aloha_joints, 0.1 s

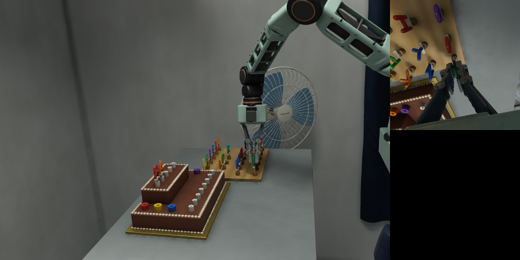R joints -12 46 -44 104 49 56 32, 488 -124 79, -1 17 -99, -100 -1 0, 6. Torso joints 441. Base. Camera 302 1108 539, 29 -92 -27, -96 -28 -8
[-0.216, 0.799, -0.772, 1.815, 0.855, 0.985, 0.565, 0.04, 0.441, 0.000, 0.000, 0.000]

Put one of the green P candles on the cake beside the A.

[-0.276, 0.784, -0.809, 1.764, 0.830, 1.046, 0.648, 0.00, 0.441, 0.000, 0.000, 0.000]
